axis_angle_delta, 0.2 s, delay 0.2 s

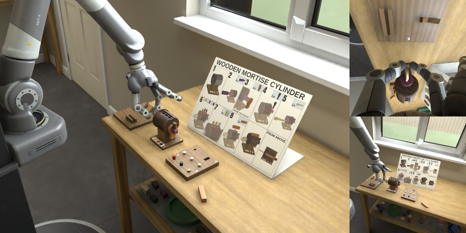R 487 -152 880, 7 -27 -96, 97 -20 13, 9, tips 0 -17 176, 30 124 157, 0 15 178, -30 123 159. Camera -364 -1014 1597, 64 56 -52, 66 -75 0

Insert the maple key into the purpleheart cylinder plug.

position: 0.0 -0.2 0.0; rotation: 0.66 -0.11 0.75 0.1; gripper: 0.0; thumb: 0.0 0.6 0.0; index: 0.0 0.0 0.0; middle: 0.0 -0.8 -0.1; ring: 0.0 0.2 -0.2
